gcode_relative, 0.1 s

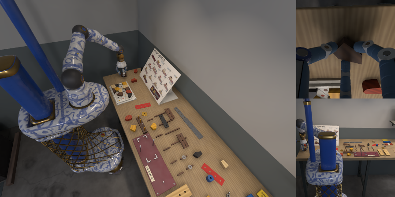R 435 354 31, 0 1 -100, 85 -52 0, 31, tips 0 -24 147, 21 12 147, -19 11 147. Base. Camera 167 -702 842, 32 60 -74, 90 -43 4

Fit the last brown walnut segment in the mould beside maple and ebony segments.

G91 G1 X-1.5 Y-3.1 Z3.5 A0.0 B0.0 C-0.7 S15.4
M100 (thumb) 0.0 4.8 -1.7
M100 (index) -5.2 -2.7 -1.8
M100 (middle) 5.3 -2.7 -2.3
